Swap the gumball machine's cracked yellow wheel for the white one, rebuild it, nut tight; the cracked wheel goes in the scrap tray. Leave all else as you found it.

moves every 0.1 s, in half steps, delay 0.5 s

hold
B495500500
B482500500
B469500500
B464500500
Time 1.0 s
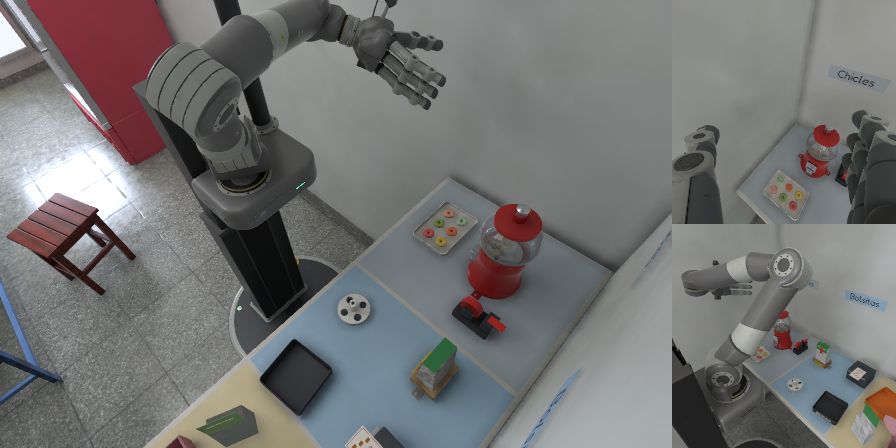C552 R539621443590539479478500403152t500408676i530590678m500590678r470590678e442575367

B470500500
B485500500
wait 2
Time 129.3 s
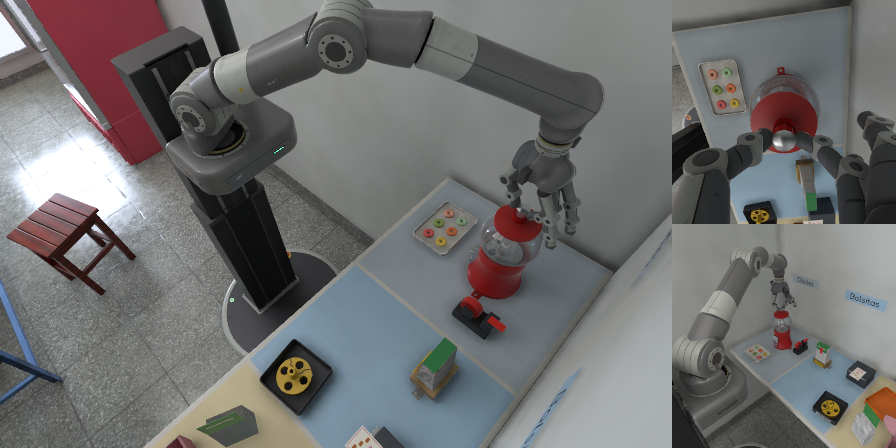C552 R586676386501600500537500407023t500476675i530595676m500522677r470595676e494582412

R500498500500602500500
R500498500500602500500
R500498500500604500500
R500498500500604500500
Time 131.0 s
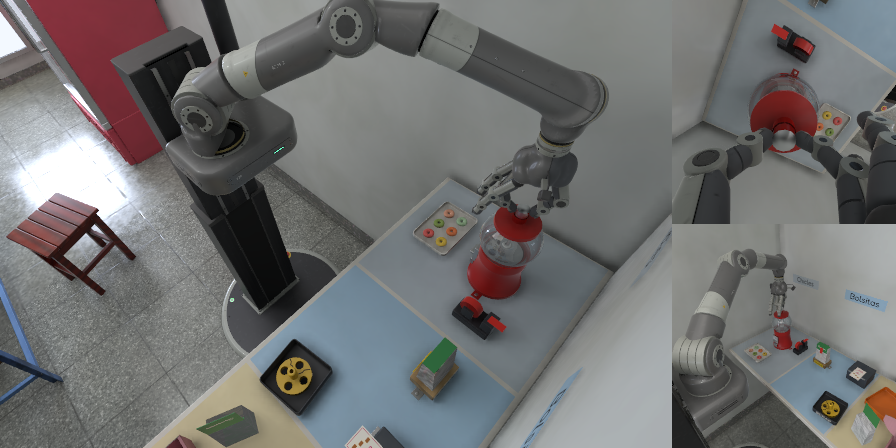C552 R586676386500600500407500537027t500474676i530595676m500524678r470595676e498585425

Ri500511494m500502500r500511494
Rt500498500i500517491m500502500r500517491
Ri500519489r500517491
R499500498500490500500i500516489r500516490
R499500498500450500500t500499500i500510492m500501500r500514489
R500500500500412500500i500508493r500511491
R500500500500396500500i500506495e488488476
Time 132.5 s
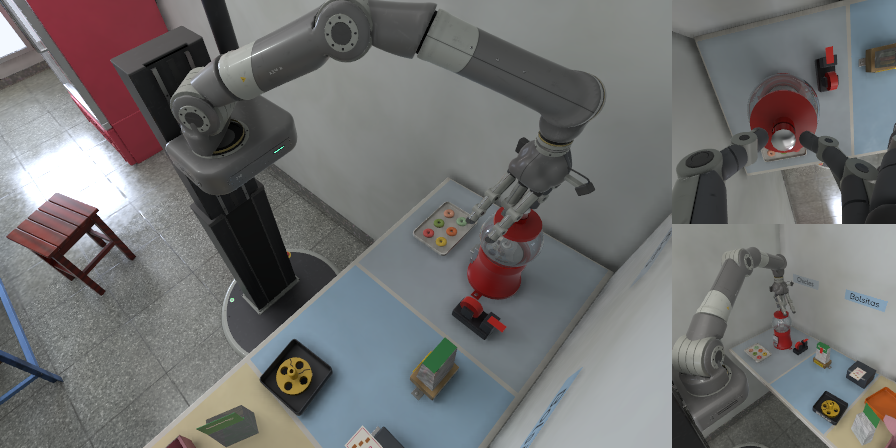C552 R586676386500600499424500435038t500469676i530624658m500529678r470624658e496583418

R498500501500400500500
R500500500500400500500
R500500500500400500500
R499500498500398500500
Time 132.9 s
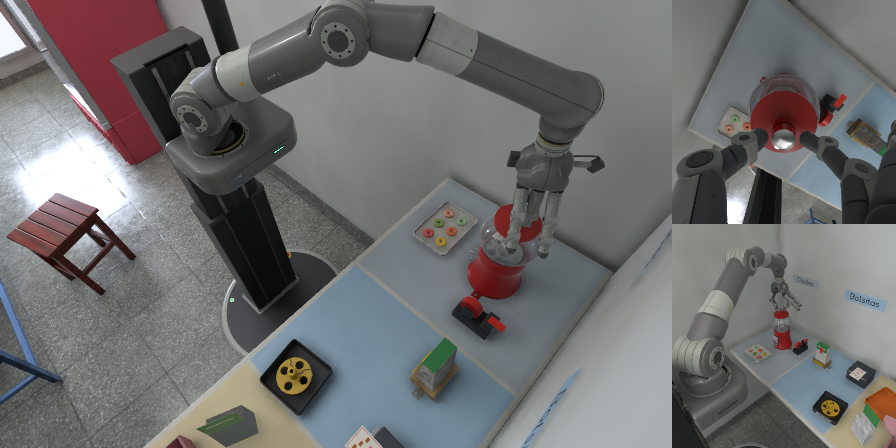C552 R586676386500600500493500400038t500469676i530624658m500529678r470625657e494582413

R500500500501398502500
R500500500501400502500
R500500500500400500500
R497498500500398500500
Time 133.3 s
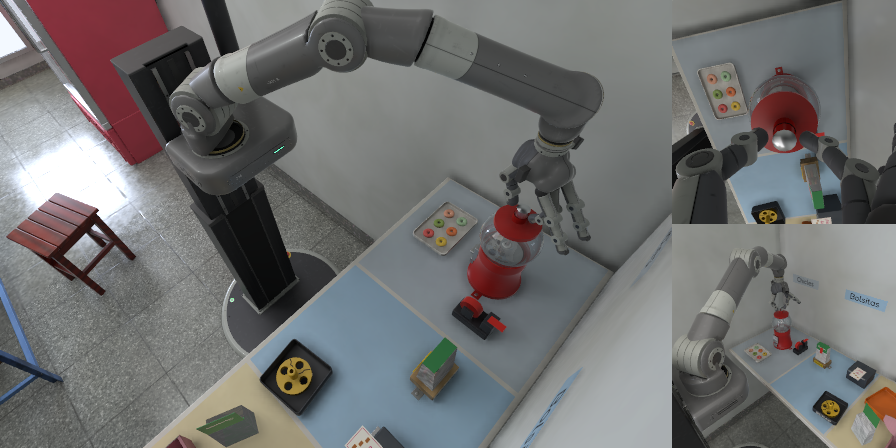C552 R586676386501600500565500424038t500469676i530624657m500529678r470625657e493582410

R497498500500398500500
R500500500500400500500
R500500500500400500500
R500500500500398500500
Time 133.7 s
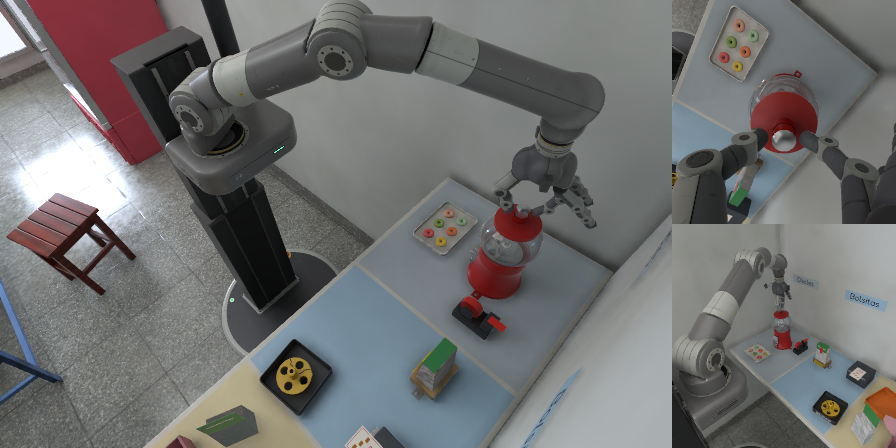C552 R586676386500600501600500492038t500469676i530624657m500529678r470625657e493583406

R500500500500398500500
R500500500500400500500
R500500500500402500500
R500500500500404500500e497510484
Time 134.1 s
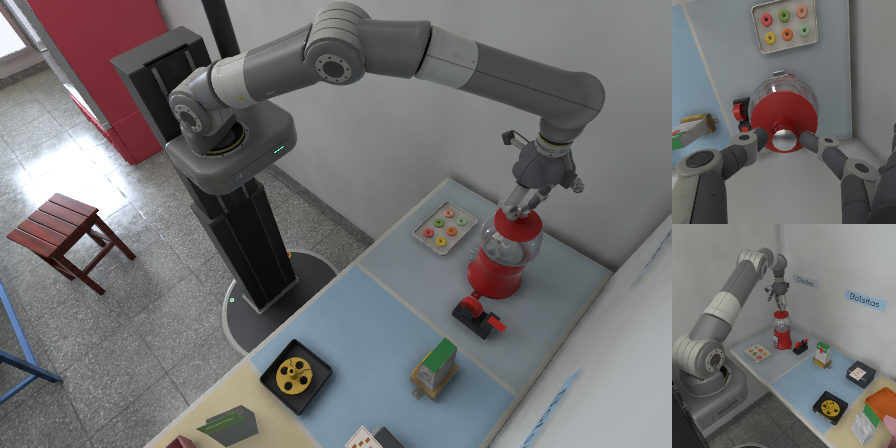C552 R586676385500600500577500564038t500469676i530624657m500529678r470625657e492584403

R500500500500432500500
hold
R500500500500496500500
hold
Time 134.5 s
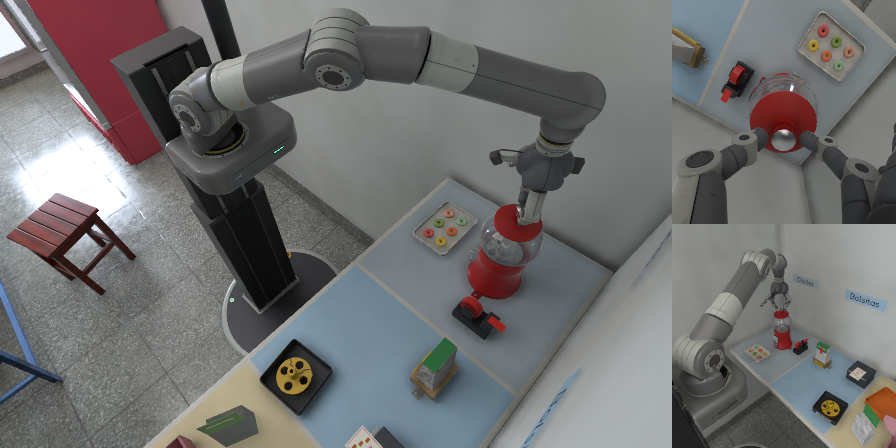C552 R586676386500600500509500600038t500469676i530624657m500529678r470625657e491585400

Rt500502500m500498500
Rt500505500m500495500
hold
Rt500505500m500495500
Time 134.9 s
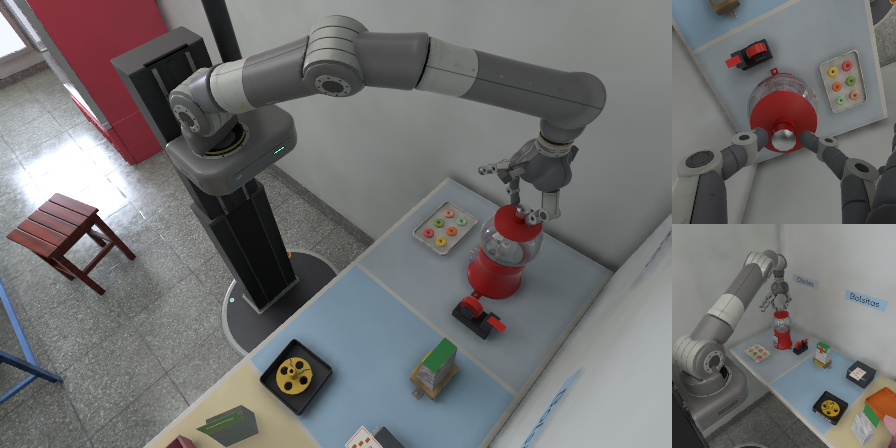C552 R586676386500600500470500595038t500469676i530624657m500529678r470625657e491586399

Rt500505500m500495500
Rt500501499m500498499
Rt500509497i500496503m500486495r500496504
Rt500518493i500493506m500473488r500493506
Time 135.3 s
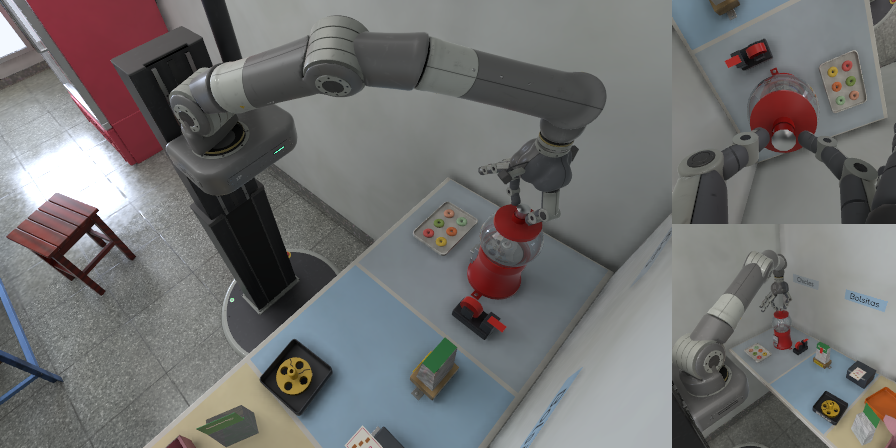C552 R586676386500600500470500595031t500472676i530624657m500526678r470625657e491586399

R500498500500502500500t500523491i500492506m500466484r500493506
R499498498500530500500i500492506r500492506
R500498500500570500500t500522491i500492506r500492506
R500496500500592500500i500492505m500468485r500492506
R500496500500596500500t500521492i500492505m500469486r500492505
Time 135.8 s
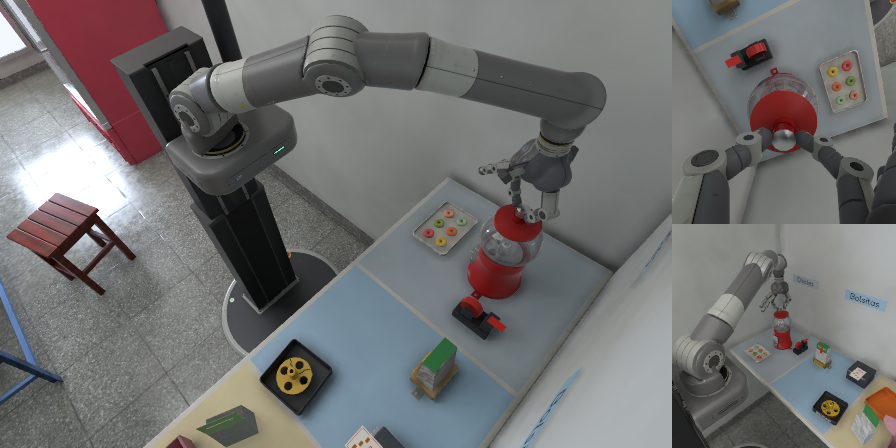C552 R586676386500600500470500595025t500474675i530622659m500522677r470623658e491586399

R498498501500598500500i500492505r500492505
R498498501500600500500t500520492i500492505r500492505
R498498501500600500500i500492505m500470487r500492505
R498498501500600500500i500491504r500493504
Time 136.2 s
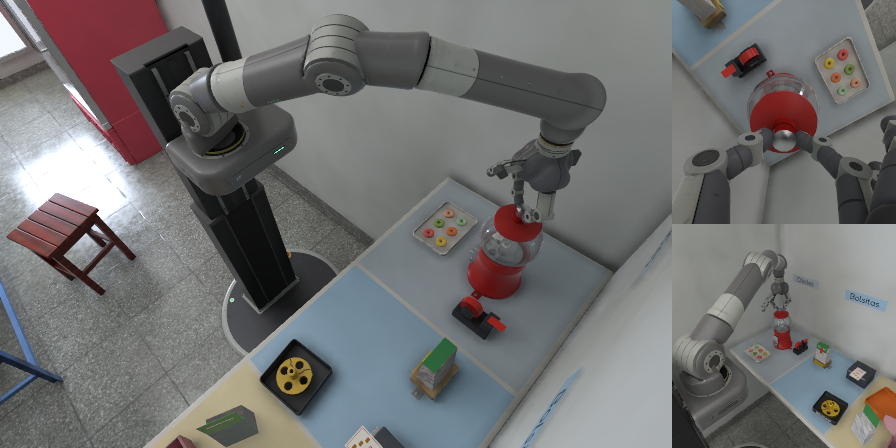C552 R586676386500600500505500600023t500476675i530613666m500522677r470614666e491586400

R498498501500602500500i500493503r500496502
R500498500500602500500i500495502
R500498500500602500500r500498500
R498498501500602500500e501494510
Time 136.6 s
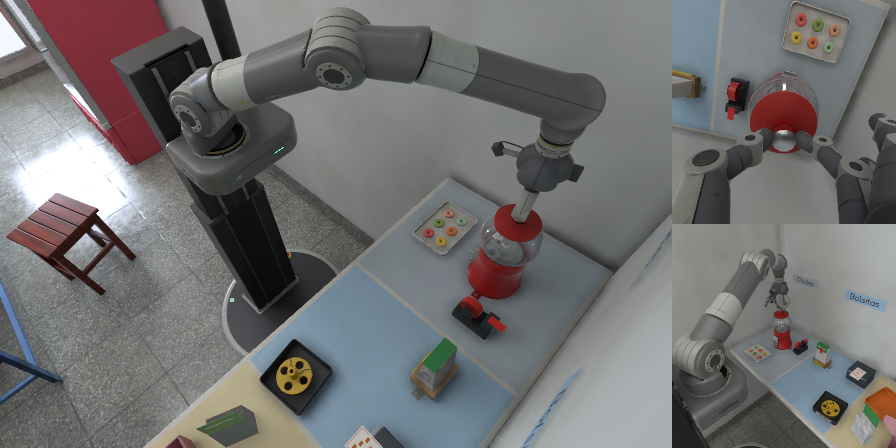C552 R586676386500600501572500569023t500476675i530603672m500522677r470604672e492584403

R500498500500600500500m500471487r500497501
R500498500500600500500
R498498501500602500500
R500498500500602500500
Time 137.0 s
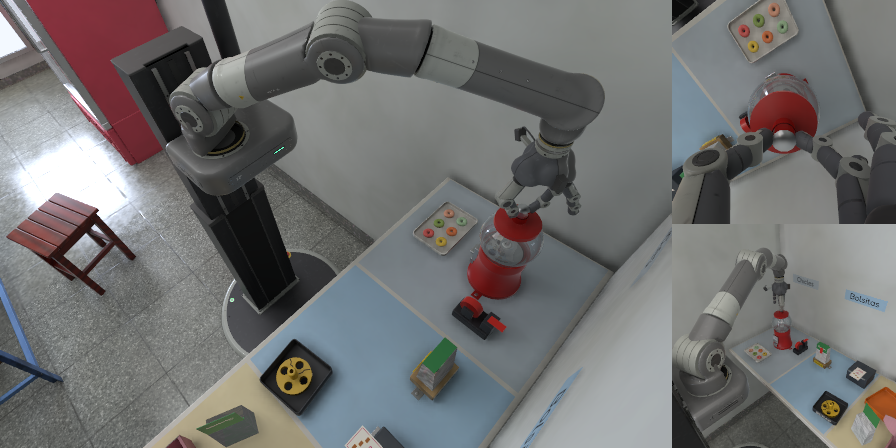C552 R586676385500600501600500498023t500476675i530595676m500522677r470599675e493583407

R500498500500602500500
R500498500500602500500
R500498500500602500500
R500498500500600500500
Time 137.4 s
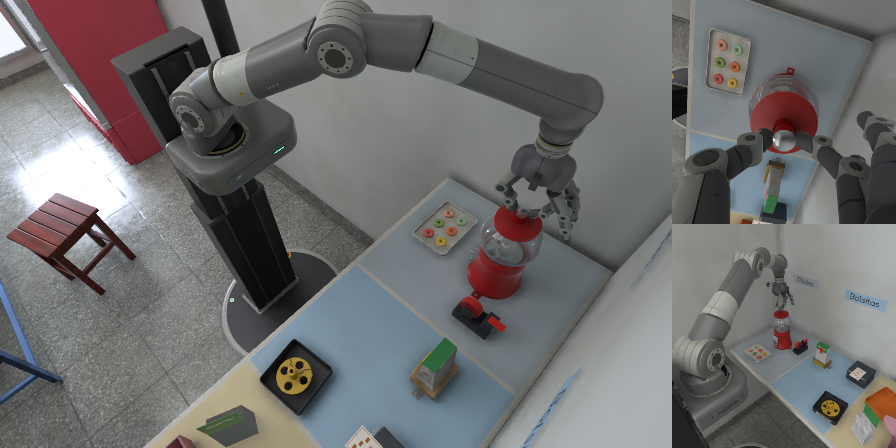C552 R586676386500600500570500429023t500476675i530595676m500522677r470596676e493582410

R500498500500600500500
R500498500500602500500
R500498500500602500500
R500498500500602500500
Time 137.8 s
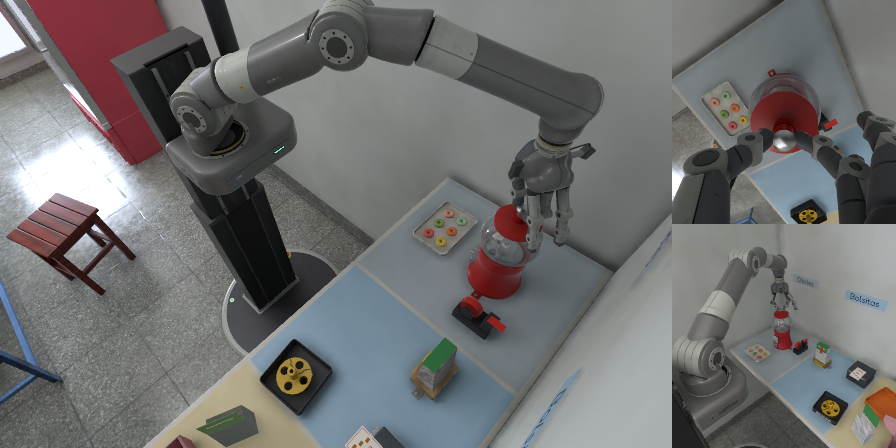C552 R586676386500600500499500400023t500476675i530595676m500522677r470595676e495582414

R500498500500604500500
R500498500500606500500
R500498500500606500500
R500498500498596501500e505506515
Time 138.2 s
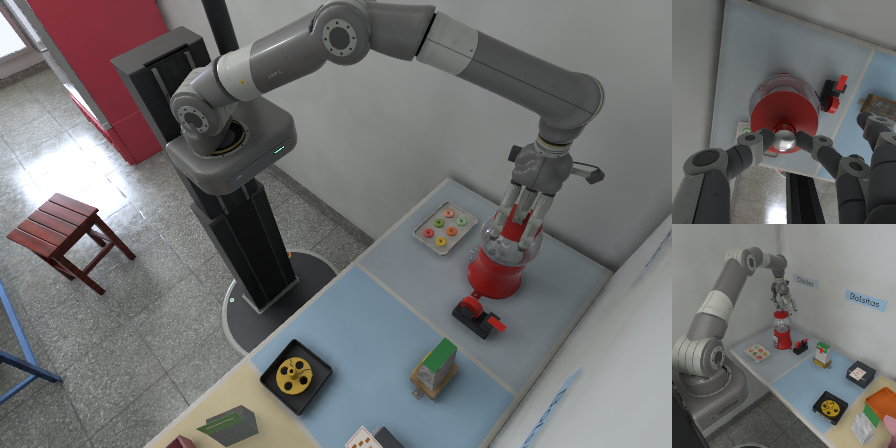C552 R586677386500600500429500430023t500476675i530595676m500522677r470595676e496583419

R500498500498556501500
hold
hold
Rt500518493m500472488r500499500
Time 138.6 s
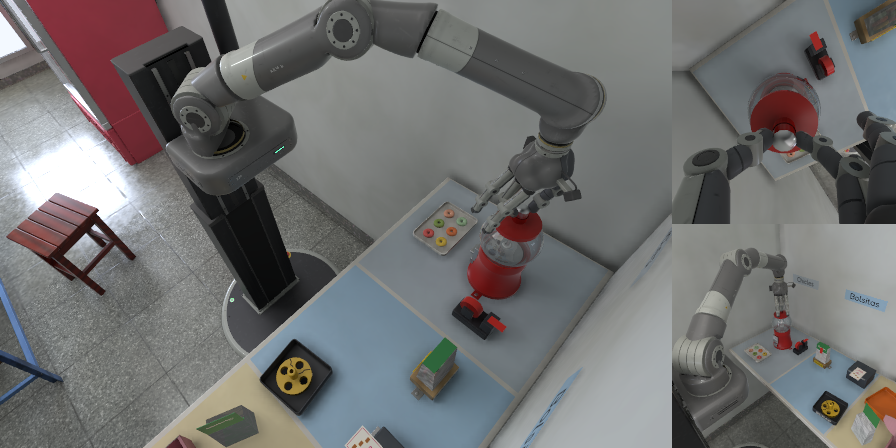C552 R586677386500600500400500502023t500476675i530595676m500522677r470595676e498585423

Rt500509497m500486495
Rt500499500m500500501r500501500
Rt500498500m500501500r500501500
Rt500497500m500502500
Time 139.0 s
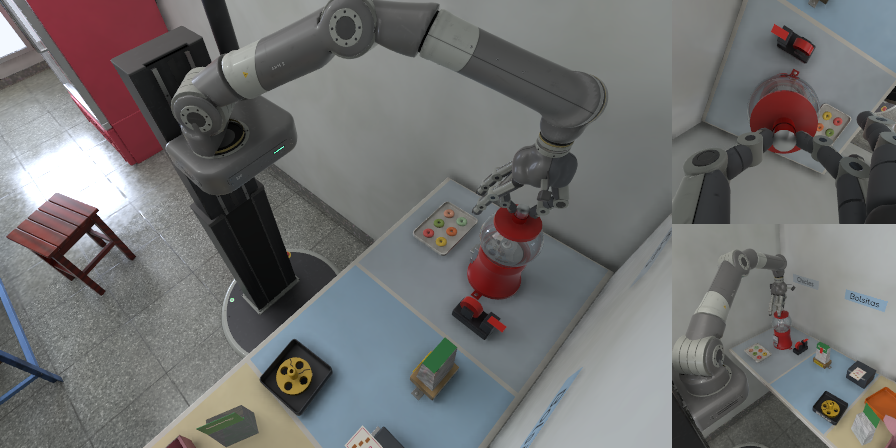C552 R586677386499600500407499537023t500476675i530595676m500522677r470595676e498585424

Rt500497500m500503499
Rt500497500
Rm500503500
Rt500498500i500512494r500512494
Rt500498500i500517491m500502500r500517491
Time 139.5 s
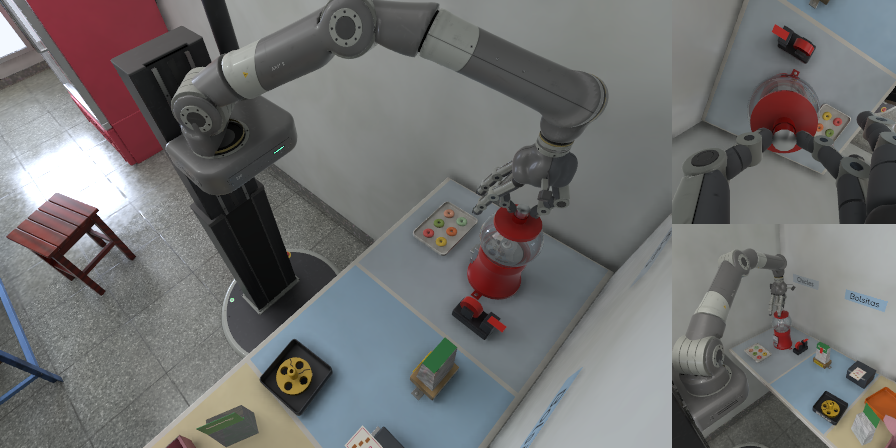C552 R586676386499600499407500536029t500473675i530595676m500525678r470596676e498585424

Ri500517490m500502500r500517490
R497500500500474500500i500516489r500514490
R497500500500430500500t500499500i500513490r500510492
R500498500502402499500i500510493r500510492
R500500500502394499500i500506495r500507494
R499500498500394500500
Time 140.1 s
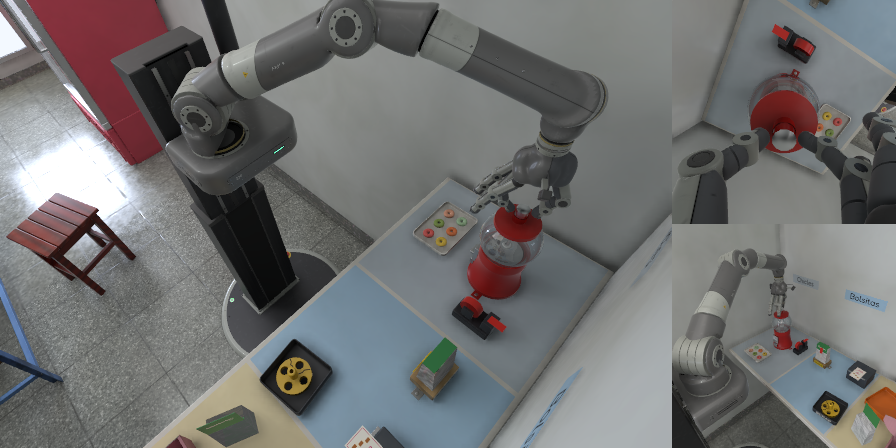C552 R586676386499600499407500536035t500470676i530607670m500528678r470609670e498585424

R500498500500396500500i500501499
R500498500500398500500r500502498
R499500498500398500500i500501499
R500500500500398500500
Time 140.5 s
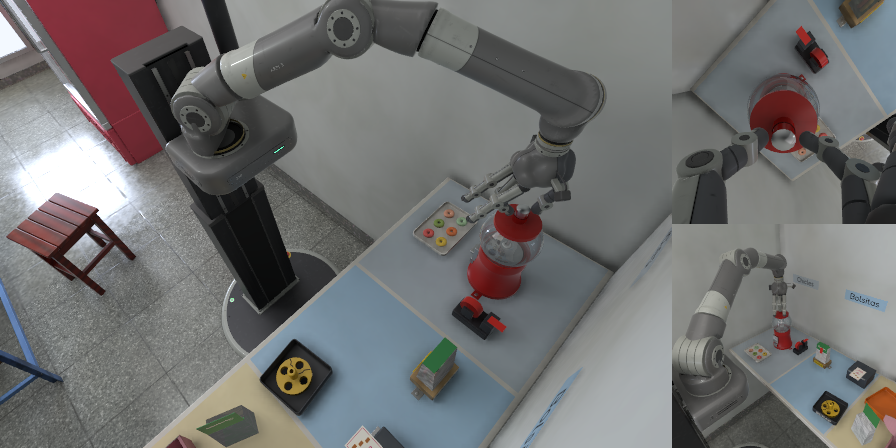C552 R586676386500600500402500482037t500469676i530623659m500529678r470622659e497583420

R500500500500400500500
R500500500500400500500
R499500498500400500500
R500498500501400502500
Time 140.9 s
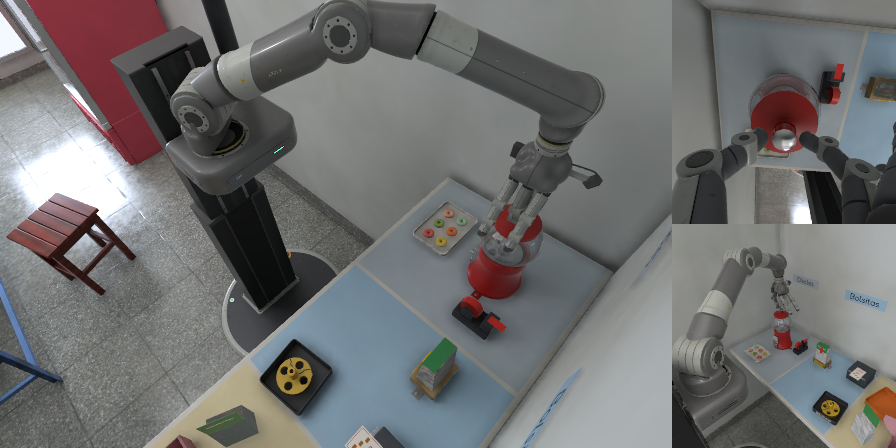C552 R586676386500600499445500416037t500469676i530624657m500529678r470622659e495582416

R500498500501398502500
R500500500500398500500
R499500498500400500500
R497500500500400500500
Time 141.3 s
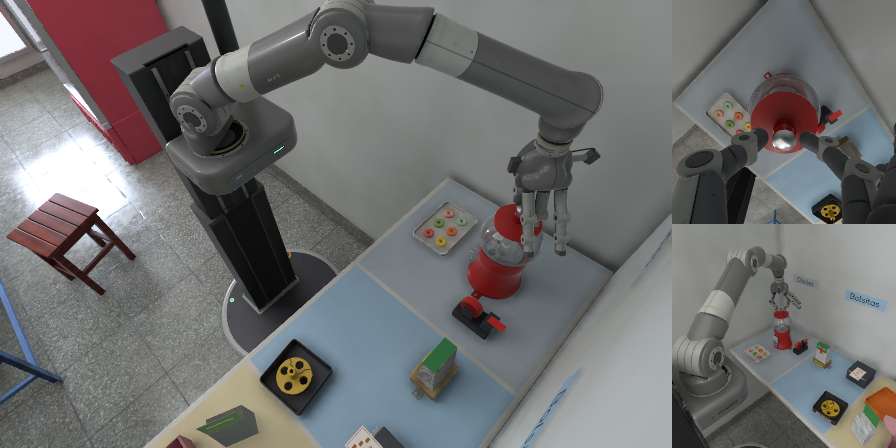C552 R586676386501600499520499402037t500469676i530624657m500529678r470622659e494582412

R499500498500398500500
R500500500500398500500
R500500500500400500500
R500500500500400500500
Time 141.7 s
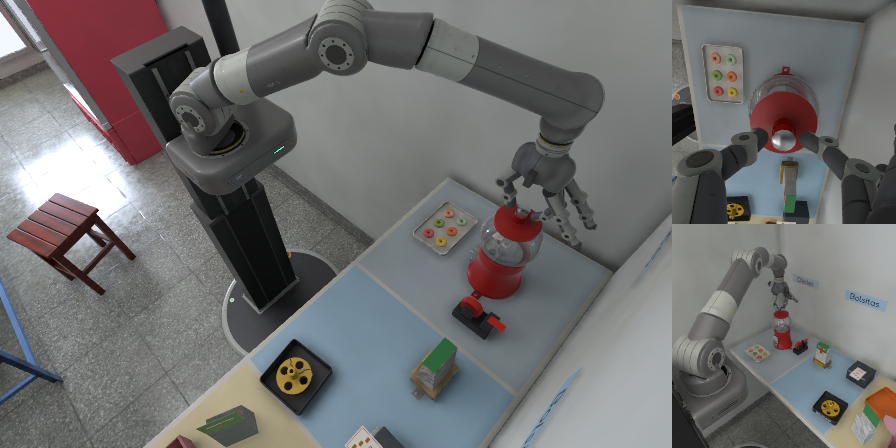C552 R586676386500600500583500444037t500469676i530625657m500529678r470622659e493583408

R500498500500398500500
R500498500500398500500
R500500500500402500500
R499502498498404501500
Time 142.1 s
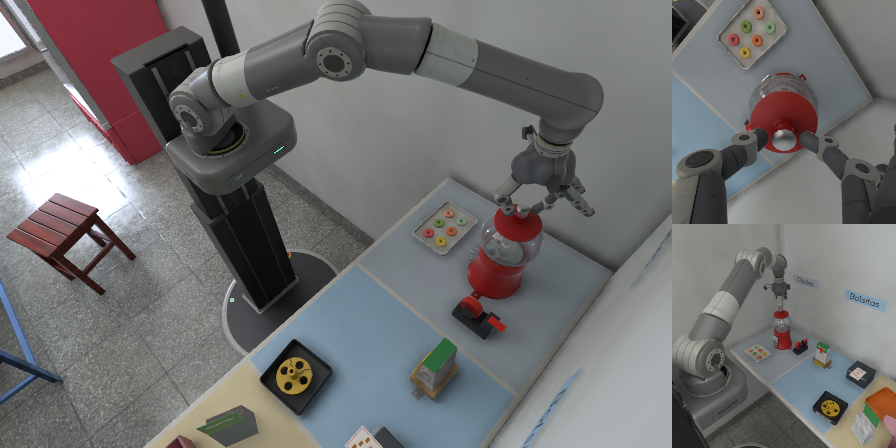C552 R586676386500600500598500519037t500469676i530625657m500529678r470622659e492583405

R500500500498404501500e499512483
R500500500500402500500
R499500498500410500500
R498500501500446500500
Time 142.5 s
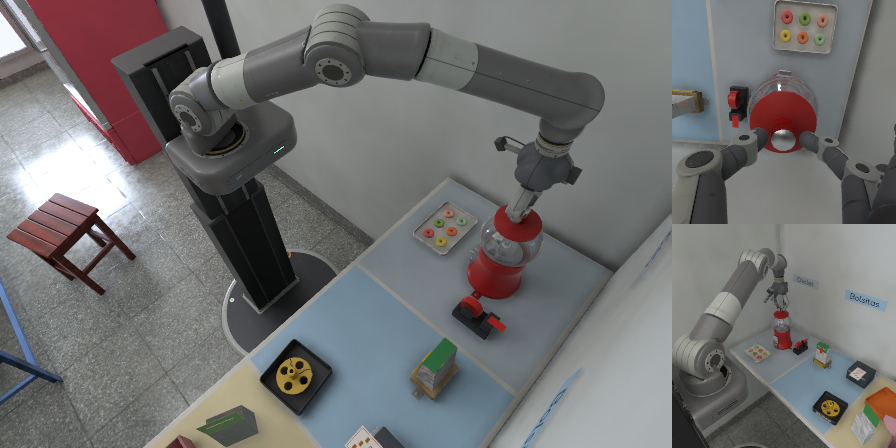C552 R586676386500600500556500583037t500469676i530625657m500529678r470622659e491584402

R500500503501482502500
R500500500
hold
Rt500504500m500497500
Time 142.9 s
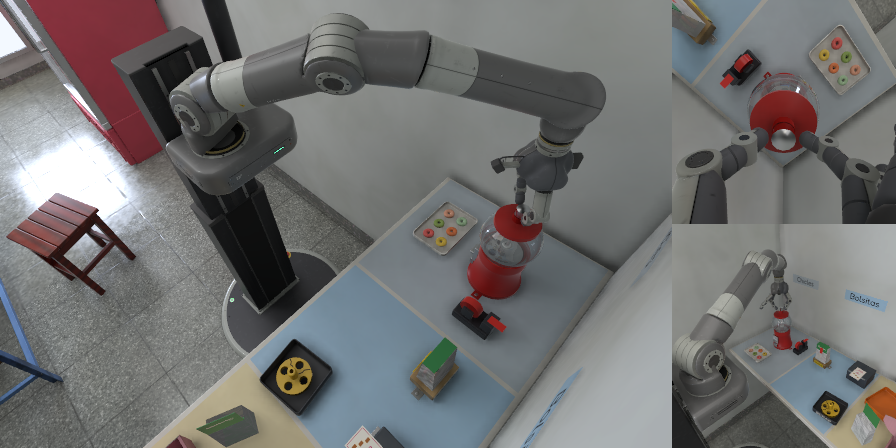C552 R586676385500600500485500599037t500469676i530625657m500529678r470622659e491586398

Rm500496500
Rt500504500
Rt500504500m500496500
Rt500504500m500496500
